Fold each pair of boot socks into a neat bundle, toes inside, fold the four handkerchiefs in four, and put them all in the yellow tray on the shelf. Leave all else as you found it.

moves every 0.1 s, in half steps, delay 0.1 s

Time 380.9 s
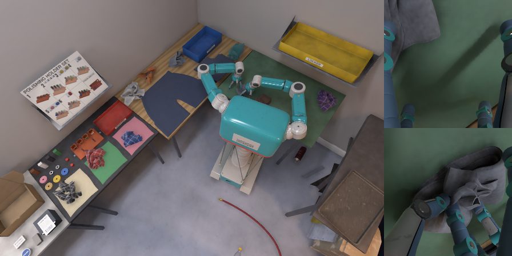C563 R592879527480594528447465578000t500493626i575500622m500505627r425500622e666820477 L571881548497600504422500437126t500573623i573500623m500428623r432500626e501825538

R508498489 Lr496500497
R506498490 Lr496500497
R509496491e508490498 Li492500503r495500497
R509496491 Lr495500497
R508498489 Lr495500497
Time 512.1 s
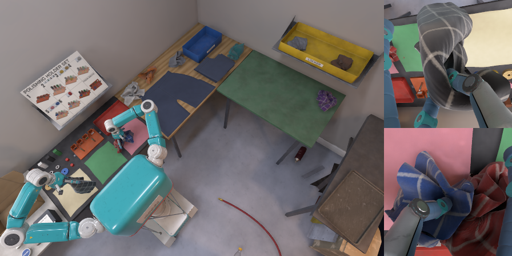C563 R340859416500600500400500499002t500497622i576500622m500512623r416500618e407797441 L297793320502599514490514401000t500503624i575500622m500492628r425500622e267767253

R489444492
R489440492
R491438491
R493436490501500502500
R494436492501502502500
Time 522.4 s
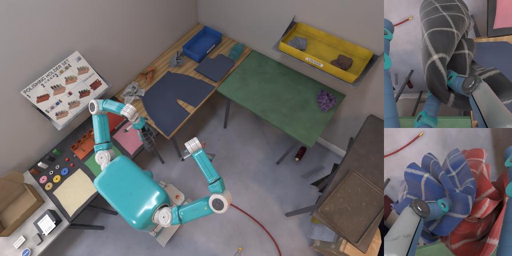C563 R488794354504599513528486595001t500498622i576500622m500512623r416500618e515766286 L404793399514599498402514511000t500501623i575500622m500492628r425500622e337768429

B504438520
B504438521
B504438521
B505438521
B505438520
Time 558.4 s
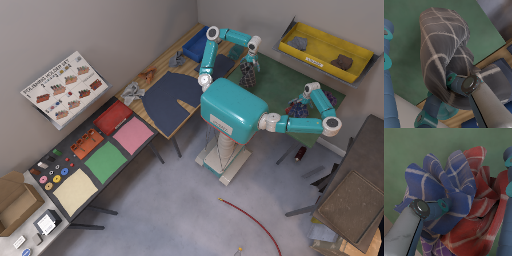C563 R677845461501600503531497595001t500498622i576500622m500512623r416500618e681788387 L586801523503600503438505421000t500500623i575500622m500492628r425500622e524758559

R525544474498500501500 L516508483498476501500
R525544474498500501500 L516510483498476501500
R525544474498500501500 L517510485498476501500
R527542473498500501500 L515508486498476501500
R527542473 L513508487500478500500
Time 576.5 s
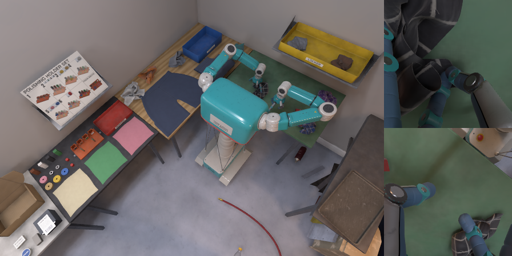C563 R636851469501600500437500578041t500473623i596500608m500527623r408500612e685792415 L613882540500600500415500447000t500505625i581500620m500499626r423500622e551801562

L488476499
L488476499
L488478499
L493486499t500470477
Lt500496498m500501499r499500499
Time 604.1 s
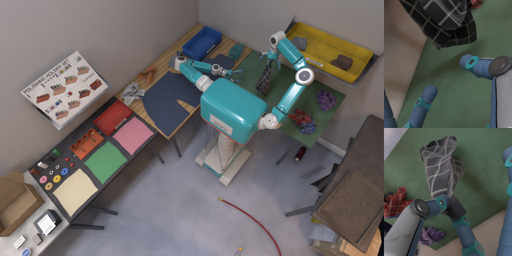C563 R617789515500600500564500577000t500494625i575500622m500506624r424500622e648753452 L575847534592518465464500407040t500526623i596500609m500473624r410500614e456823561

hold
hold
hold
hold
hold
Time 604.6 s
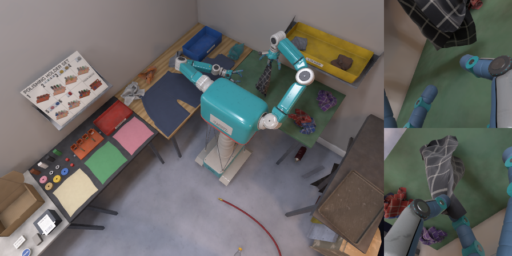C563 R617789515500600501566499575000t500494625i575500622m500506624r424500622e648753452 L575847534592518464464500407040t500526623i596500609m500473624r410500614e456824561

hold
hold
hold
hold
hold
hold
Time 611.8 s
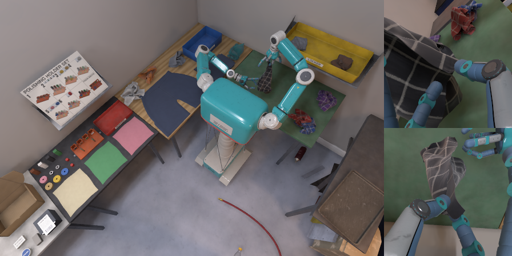C563 R617789516500600500485500599000t500494624i575500622m500506624r424500622e650758455 L601846512586517452451501413024t500519623i594500611m500482623r404500609e501813578

L521496480
L519498479
L516498483
L513498487
L508496489
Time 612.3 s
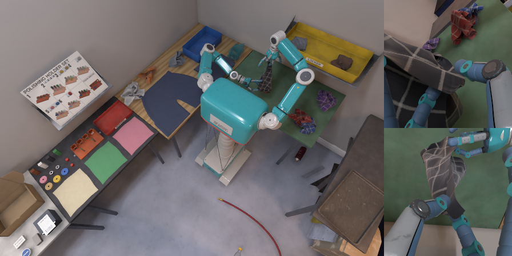C563 R617789516500600500485500599000t500494624i575500622m500506624r424500622e650758455 L607846507586518452451500413024t500519623i594500611m500482623r404500609e511811578

L505496493
hold
hold
hold
L500498500t500495500i503500497m500504500
L501498502
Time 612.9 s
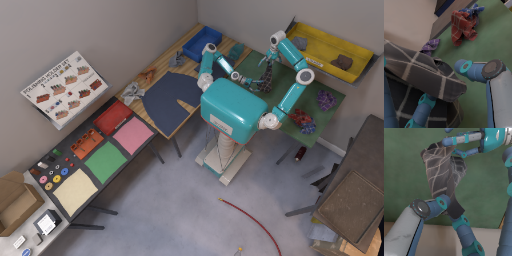C563 R617789516500600500485500599000t500494624i575500622m500506624r424500622e650758455 L609846506586518452451500413023t500519623i594500611m500482623r404500609e514811578

L501498502t500495500m500504500
L501496502t500495500m500504500
L502496504t500495500m500504500
Lt500495500m500505500
L501498502t500495500m500505500
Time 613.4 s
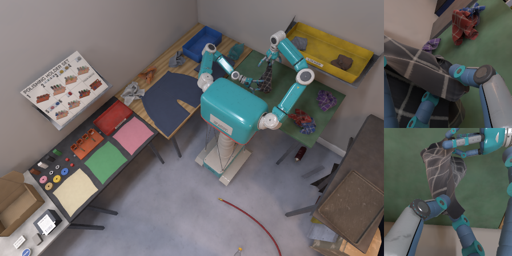C563 R617789516500600500485500599000t500494624i575500622m500506624r424500622e650758455 L610846507586518452451500413009t500510623i593500611m500488623r404500609e514811578

L501498502t500495500m500505500
Lt500495500m500505500
Lt500495500m500505500
Lt500494500m500507501
Lt500493499m500508501
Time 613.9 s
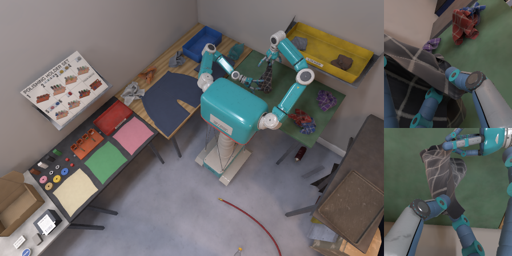C563 R617789516500600500485500599000t500494624i575500622m500506624r424500622e650758455 L610846507586518452451500413000t500505625i593500611m500492625r404500609e513811578

Lt500494498m500510499
Lt500490495i502500498m500515494
Lt500486491i499500500m500523488r503500503
Lt500482489i497500503m500527485r506500505
Li496500503r506500505
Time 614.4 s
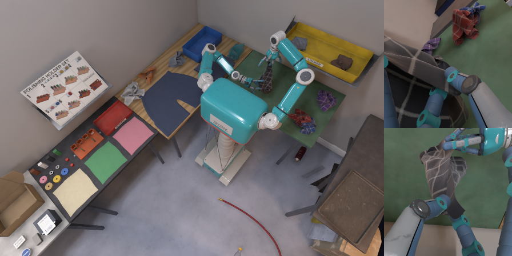C563 R617789516500600500485500599000t500494624i575500622m500506624r424500622e650758455 L610846507586518452451500413000t500504625i591500613m500493628r405500610e513811578

Li496500503r506500504
Lr505500504
Li496500503r506500504
Li498500502r506500504
hold
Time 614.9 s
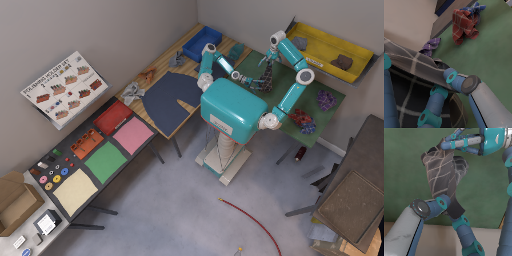C563 R617789516500600500485500599000t500494624i575500622m500506624r424500622e650758455 L610846507586518452451500413000t500503625i587500616m500493628r413500616e513811578

Lr504500502
Lr504500502
Li501500499
Lr504500502
hold
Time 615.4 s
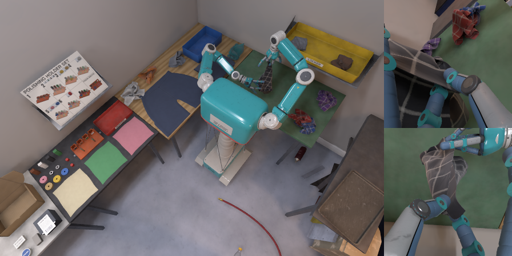C563 R617789516500600500485500599000t500494624i575500622m500506624r424500622e650758455 L610846507586518452451500413000t500503625i583500619m500493628r420500620e513811578

Lr503500501
Lr502500501
R500498500502502499500 Lr502500501
R503498501 L499496498499498503500
R506500504504506498500 L498494496496496506500
R510502506505510497500 L496492493496494511500
R512504510507512496500 L496492491497490513500
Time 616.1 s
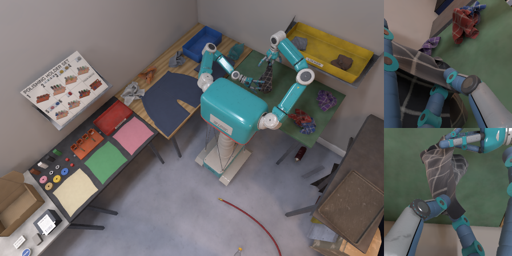C563 R617789516500600501486500599000t500494624i575500622m500506624r424500622e650758455 L610846507586518453452499412000t500503625i581500620m500493628r424500622e514809578

R515506512508514494500 L497492490496488515500
R517508516510516493500 L496492491494486519500
R515508517511518495500 L496490493494486519500
R514508515511518495500 L496488491494486519500
R515508517511518495500 L494488492495486521500
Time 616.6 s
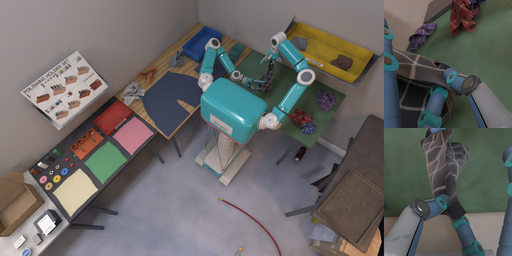C563 R622791520506600507499493600000t500494624i575500622m500506624r424500622e651758455 L609845506587529460462489408000t500503625i581500620m500493628r425500622e521796575

R514508515512518496500 L495488494495486521500
R513508516512516496500 L495486494494486519500
R513510516512516496500 L494486492496488518500
R510510515512518496500e500496496 L492486493496488518500
R508510516512518496500 L493484495494486519500
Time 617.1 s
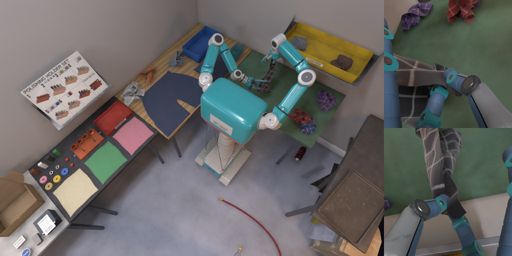C563 R626794525511598516515482597000t500494625i575500622m500506624r424500622e652759454 L608843504585543469477478405000t500503625i581500620m500494628r425500622e527781571

R505508515512516496500 L491484496494486519500
R505510515513516498500 L491484496494486519500
R506510517513516498500 L489484496494486519500
R504510516513516498500 L489482496494486519500
R499512516513516498500 L488482499494486519500
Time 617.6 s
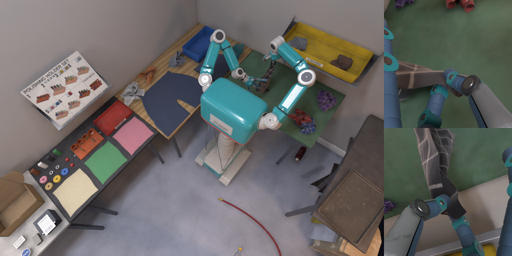C563 R629798530518595525531471590000t500494625i575500622m500506624r424500622e652759454 L605839503579557478495470405000t500503625i581500620m500494628r425500622e529767563

R500512518513518498500 L487482500494488519500
R498510519513518498500 L485482501494488519500
R496510518513516498500 L483482502495486521500
R495510516512516501500 L481480503495486521500
R493510517512516501500 L481480503496486518500
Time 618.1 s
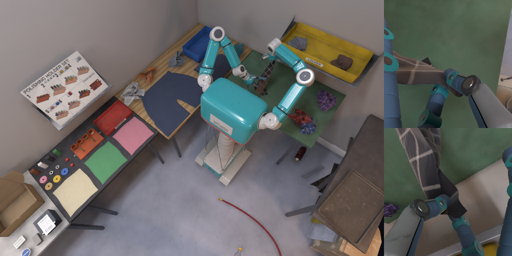C563 R629801536524592532544460580000t500494625i575500622m500506624r424500622e651760456 L601836504569570483513465407000t500502625i581500620m500494628r425500622e526752553

R492512520512516501500 L480480505496486518500
R490510521510514502500 L479480506495488521500e480440429
R489510519509516504500 L478480505495488521500e482434406
R488508517507514505500 L479482502494488519500e492428369
R489508514504512504500 L484480504496488513500e499436351
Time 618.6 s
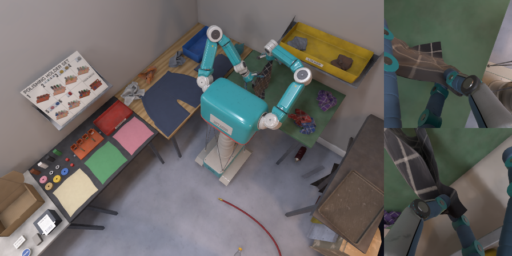C563 R627805542527589537557455569000t500494625i575500622m500506624r424500622e649761459 L595832505557581487530464412000t500502625i581500620m500494628r425500622e521736535

R490506512504510504500 L485478505496490511500e497458374
R490506512504510503500 L482484505497492513500e492482435
R492504511502508504500 L482490505497494513500e487494487
R492504511501506502500 L487492505497494508500e485500510
R493502508502506504500 L490490503497494508500e486502516
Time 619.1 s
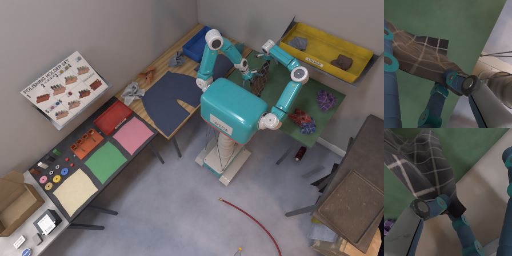C563 R625807545527589537565455562000t500494625i575500622m500506624r424500622e646762463 L591828507549587488541465416000t500502625i581500620m500494628r425500622e519726511

R490502507504506503500 L488488504497492508500e485502519
R486506512504510503500 L481484507497490513500e479500520
R482510518504514504500 L476480510496488518500e474500520
R479510522505514506500 L473478513494486519500e471502519
R477510521505514506500 L471476513494484519500e471502519
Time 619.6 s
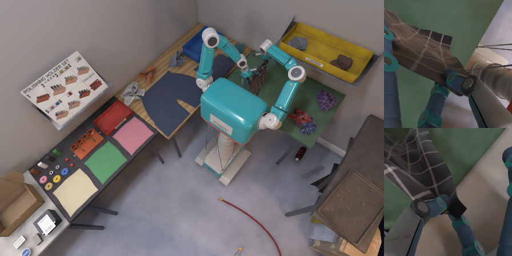C563 R622810549527589537571456555000t500494624i575500622m500506624r424500622e643764466 L587825508540591489551468420000t500502625i581500620m500494628r425500622e513727516

R476512519503510505500 L471476513496484518500e473502518
R476512519502506504500 L471476513496486520500e477504516
R476512519 L471478513494486519500e479506517
R476510519 L473478513494488519500e480506519
R479508515 L477480512495490516500e485506519
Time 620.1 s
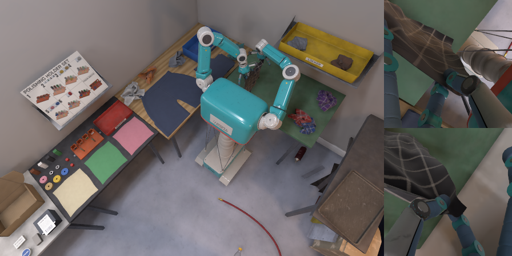C563 R616814554526589537577458548000t500494624i575500622m500506624r424500622e636767471 L579820512525596488566474430000t500502625i581500620m500494628r425500622e506727521

R484506513 L481482507496490513500e488506515
R488504508 L487486505497494508500e491504513
R491502504 L493492504498496505500e495504512
L496496502e499502507
hold
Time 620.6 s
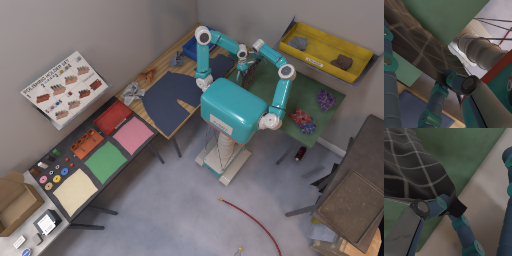C563 R612816558527589537577458548000t500494624i575500622m500506624r424500622e632769474 L574816515516598486573479436000t500502625i581500620m500494628r425500622e503729525

hold
hold
hold
hold
hold
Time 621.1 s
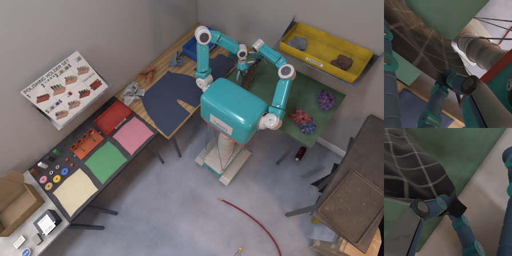C563 R612816558527589537577458548000t500494624i575500622m500506624r424500622e632769474 L574816515515598486574479436000t500502625i581500620m500494628r425500622e503729526

hold
hold
hold
hold
hold
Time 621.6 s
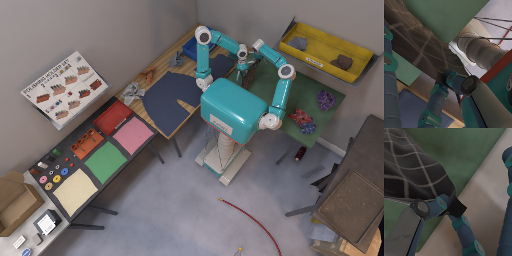C563 R612816558526589537577458548000t500494624i575500622m500506624r424500622e632769474 L574816515515598486574479436000t500502625i581500620m500494628r425500622e503729526

hold
hold
hold
hold
hold
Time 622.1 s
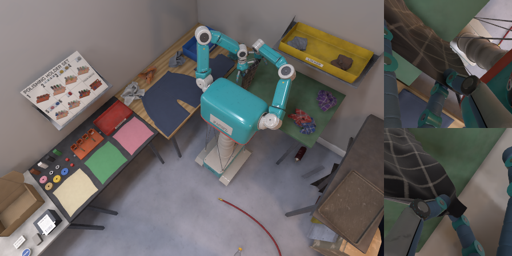C563 R612816558526589537577458548000t500494624i575500622m500506624r424500622e632769474 L574816515515598486574479436000t500502625i581500620m500494628r425500622e503729526

hold
hold
hold
hold
hold
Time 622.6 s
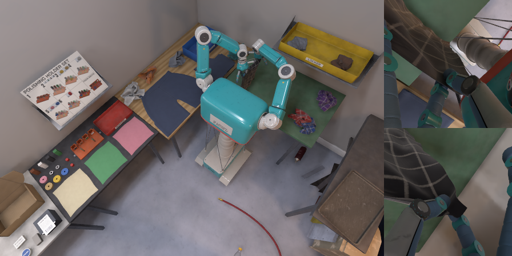C563 R612816558526589537577458548000t500494624i575500622m500506624r424500622e632769474 L574816515515598486574479436000t500502625i582500620m500494628r425500622e503729526

hold
hold
hold
Le499502507
L499498498e497512529
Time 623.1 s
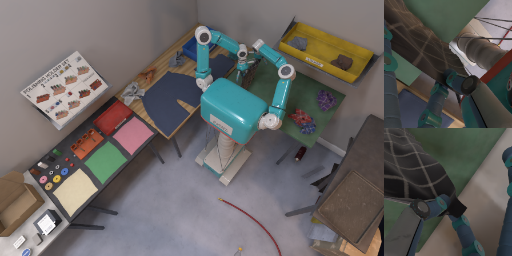C563 R612816558526589537577458548000t500494624i575500622m500506624r424500622e632769474 L574816515515598486574479436000t500502625i582500620m500494628r425500622e503729526

Le494522550
Le496530558
L499498498e497532557
Le499534556
R499496498 Le501538555
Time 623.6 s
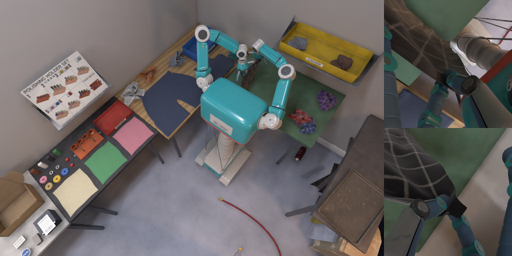C563 R612816558526589537577458548000t500494624i575500622m500506624r424500622e632769474 L574816515515598486574479436000t500502625i582500620m500494628r425500622e502735537

L499500498e505540554
Le506540551
Le508542547
Le510544546
Le512546546
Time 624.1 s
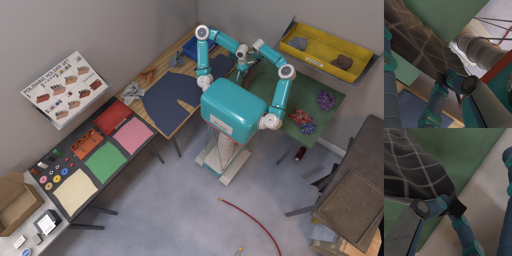C563 R612816558526589537577458548000t500494624i575500622m500506624r424500622e632769474 L574816515516598487574479436000t500502625i582500619m500494628r425500622e503745551

Le514548542
L500498496e516550541
Le519550538
L498498496498500501500e520552535
R501498497 L501500497e518542527
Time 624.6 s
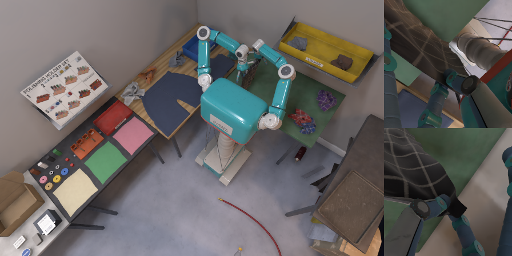C563 R612816558526589537577458548000t500494624i575500622m500506624r424500622e632769474 L574816515516598487574480435000t500502625i582500619m500494628r425500622e507758562

R504500496 L504502496e517524516
R509504491502502499500 L508504489e521510505
R513510487 L514510484
R520516481501500497500 L519516479
R525520478e530494480 L524520477
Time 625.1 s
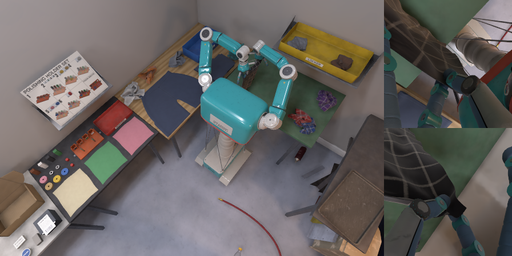C563 R614817556527589537577457547000t500494624i575500622m500506624r424500622e634769473 L576818513515598486574479436000t500502625i582500619m500494628r425500622e513765566

R525524474502500499500 L526524476
R525524474 L526526476
R526528476502500499500 L526528476
R524530477 L524530477
R523530475504500498500 L522532478501500497500
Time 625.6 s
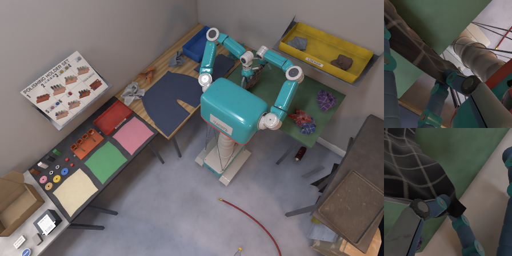C563 R621824551528588539576455546000t500494624i575500622m500506624r424500622e643768468 L583825507515598486574480436000t500502625i583500619m500494628r425500622e524766564

R521530476 L522532478
R524530477 L524530477
R524530477 L524530477
R524530477 L522532478
R522530478498500501500 L522530478e538506483
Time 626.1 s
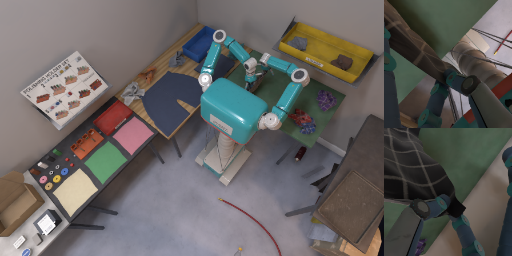C563 R628833545529587540576454545000t500494624i575500622m500506624r424500622e651771464 L590834501516598486574479436000t500502625i583500619m500494628r425500622e535769562

R522530478 L522530478
R524530477498500501500e520506486 L524530477
R524530477498500501500 L524532477
R524528477498500501500 L524530477
R524530477 L524530477
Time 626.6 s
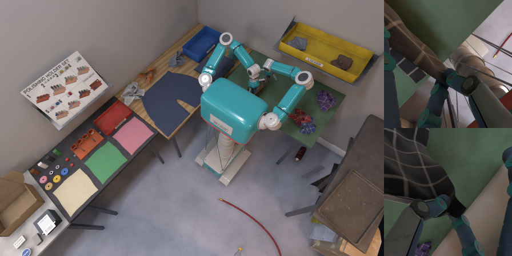C563 R634842539529588539576455546000t500494624i575500622m500506624r424500622e657773460 L596842496516598486574479436000t500502625i583500619m500494628r425500622e545772557

R524530477496500502500 L521530476
R524528477 L524530477
R524526477496500502500 L524530477499500498500
R524528477497500504500 L524528477
R526528476496500504500 L526528476498500496500
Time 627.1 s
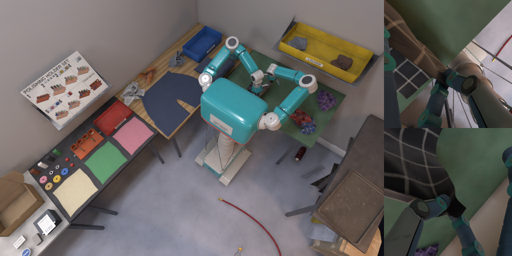C563 R641851533527589537577457547000t500494624i575500622m500506624r424500622e663777456 L603852489516598486574479436000t500502625i583500619m500494628r425500622e555777552

R525528474 L525528474
R525526474496500502500 L526526476499500498500
R525524474495500503500e517506480 L526524476499500498500
R529522474496500504500 L527522473498500496500
R529520474496500504500 L529522472498500496500
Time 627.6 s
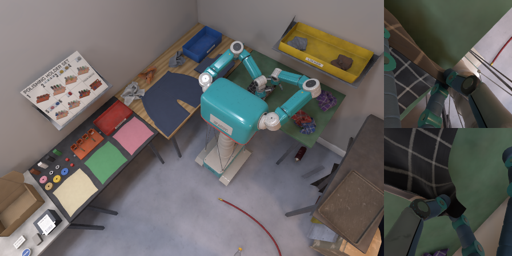C563 R648859526525591533578461549000t500494624i575500622m500506624r424500622e669781451 L610860483518597485573477436000t500502625i583500619m500494628r425500622e563783547

R530520471495500503500 L529522472498500496500
R530518471495500503500 L529520472498500496500
R530514471496500504500 L530516471498500496500
R530512471496500504500 L532512470498500496500
R530508471495500503500 L530508471496500497500
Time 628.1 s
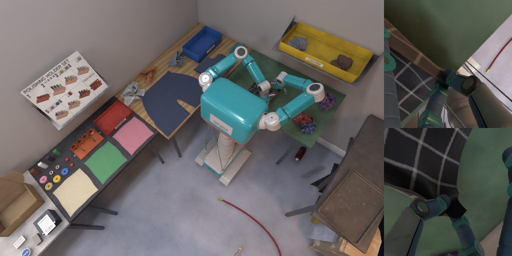C563 R657865519521593529579466550000t500494624i575500622m500506624r424500622e674784444 L619866476520596483572473436000t500502625i583500619m500494628r425500622e569789540

R527504473495500503500 L525504474496500497500
R522500478495500503500 L522502478498500496500
R517498485 L516500483498500496500
R511498490 L511498490e504500491
L504498496499500498500e502496495
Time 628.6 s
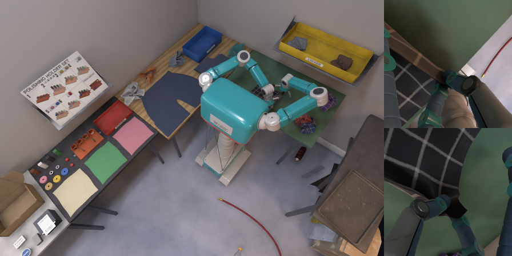C563 R664867513519595525580470552000t500494624i575500622m500506624r424500622e677785438 L626868469523595480572470437000t500502624i583500619m500494628r425500622e573793534

Re498494501
R499496498
hold
hold
hold
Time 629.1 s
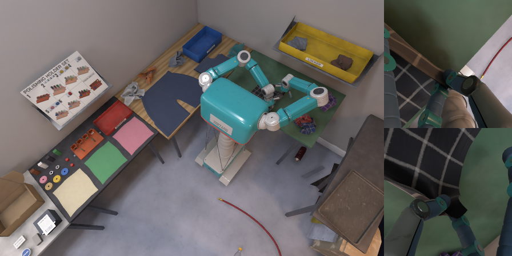C563 R664867512519595525580470552000t500494624i575500622m500506624r424500622e677784438 L626868469523595480571469437000t500502624i583500619m500494628r425500622e573792533

R499494498 L499492498
R501490497503502501500 L501488497499500498500
R503482496506504499500 L503482496498500496500
R504476494508506498500 L504476494496500497500
R504470494510508497500 L505468493496500496500
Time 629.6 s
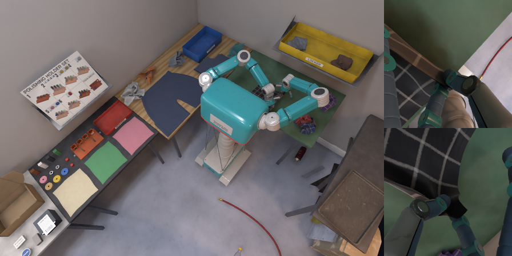C563 R665864512520594527581469549000t500494624i575500622m500506624r424500622e678784436 L627865469525595479571468437000t500502624i583500619m500494628r425500622e573791534

R505464493512508496500 L505462493495498494500
R505460493511508495500 L506460495495498494500
R504458494511506495500 L506458495495500494500
R504460494511502495500 L504458494496500496500
R504460494508500494500e496476479 L502460495496500496500t500485491
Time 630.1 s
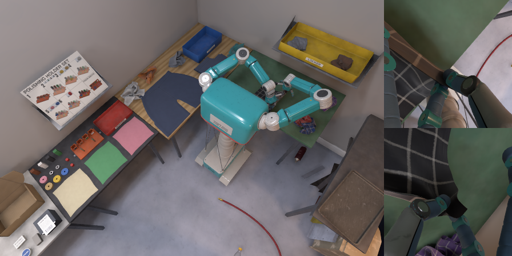C563 R667856511525591534583462541000t500494624i575500622m500506624r424500622e678780430 L629856467529592475570462439000t500502624i583500619m500494628r425500622e571788536

R502464495506500495500 L501464497
R499470498506500495500 L499470498498500496500
R499480498 L501480497
R499486498504500498500 L501488497
L500492500
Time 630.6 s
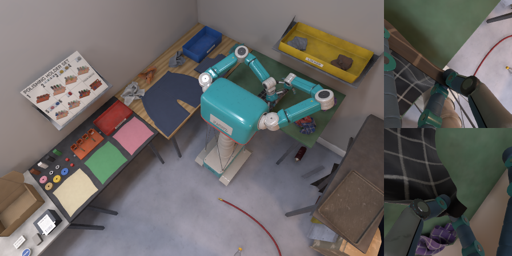C563 R667848510529587540581455539000t500494624i575500622m500506624r424500622e678775426 L629848466532591473568458440000t500502624i583500619m500494628r425500622e570784537

hold
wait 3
R497500499 L497500499
R496502500498502501500 L496504500
R493508504 L493508504497500499500
R488512508498504501500 L488512508
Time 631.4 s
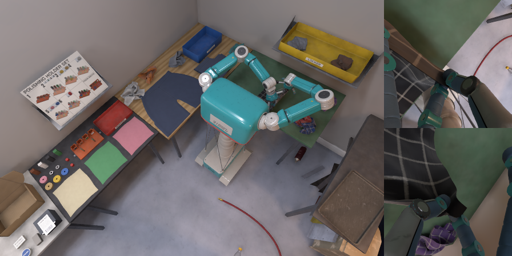C563 R667848510529587540581455538000t500494624i575500622m500506624r424500622e678775426 L629848467532591473568458440000t500502624i583500619m500494628r425500622e570784537

R485516510498506501500 L485516510
R484518513496506502500 L483518511
R482520513496506502500 L481520512499500498500
R480520514496506502500 L480520514
R479518515496506502500 L479520515
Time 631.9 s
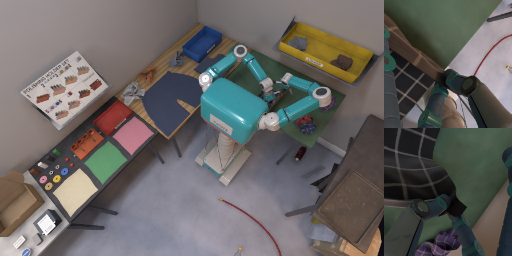C563 R663853513530588536583458535000t500494624i575500622m500506624r424500622e677778434 L626853470533590471568457441000t500502624i583500619m500494628r425500622e568786541

R479516515496508502500 L479518515499500498500
R479516515495510503500 L477516516
R478514518495510503500 L475514517497500499500
R478512518495508503500e483508538 L475514517496500497500
R478512518496508504500e482506536 L476514519
